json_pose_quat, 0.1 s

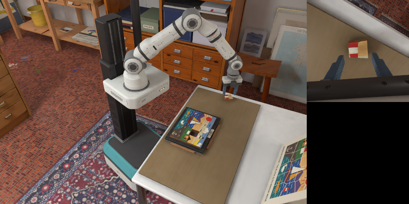R 475 411 69, 0 0 -100, 64 77 0, 58. Base. Camera 1089 -761 1078, -58 50 -65, 68 73 -4
{"arm": {"position": [0.475, 0.411, 0.069], "rotation": [0.001, 0.338, 0.941, -0.001], "gripper": 0.058}, "base": [0.000, 0.000, 0.000]}

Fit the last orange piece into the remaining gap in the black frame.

{"arm": {"position": [0.475, 0.411, 0.065]}}
